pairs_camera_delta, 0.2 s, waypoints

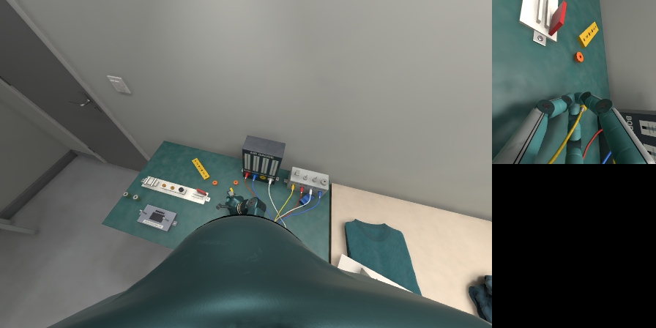R -88 168 893, -38 -30 88, 63 -78 1, 0, tips 0 -5 154, 6 3 154, -6 3 154. Base. Camera 1685, 0 -55 -83

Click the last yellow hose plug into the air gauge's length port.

position x=+0 y=+7 z=+10 rotation rx=-2.3 ry=+0.5 rz=-1.1 grip=+45 thumb thumb_x=+0 thumb_y=+31 thumb_z=-22 index index_x=-34 index_y=-19 index_z=-32 middle middle_x=+36 middle_y=-20 middle_z=-33 | base forward=+0 left=+0 turn_left=+0.0
